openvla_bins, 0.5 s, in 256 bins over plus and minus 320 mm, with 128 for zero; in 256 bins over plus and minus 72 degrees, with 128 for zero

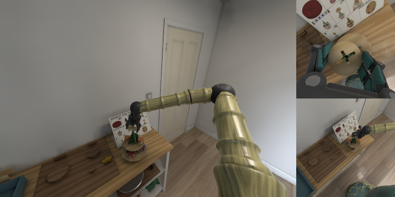R -121 232 785, -21 74 64, 95 32 -6, 72. Camera 828, 0 -92 -40

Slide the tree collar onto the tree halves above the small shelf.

127 129 128 140 134 113 142
